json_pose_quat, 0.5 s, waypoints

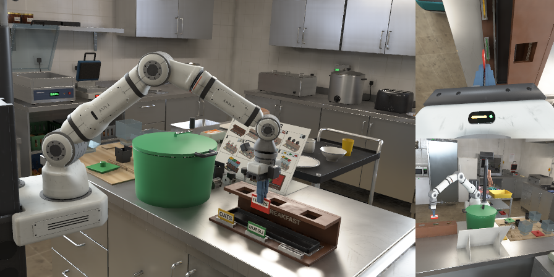R 499 -467 153, -1 0 -100, 99 13 -1, 3. Base. Camera -387 -1312 641, 60 76 -25, 79 -61 5
{"arm": {"position": [0.499, -0.467, 0.153], "rotation": [0.001, -0.658, -0.753, 0.003], "gripper": 0.003}, "base": [0.000, 0.000, 0.000]}

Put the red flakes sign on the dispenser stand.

{"arm": {"position": [0.518, -0.551, 0.105], "rotation": [-0.003, -0.654, -0.756, 0.004], "gripper": 0.000}}
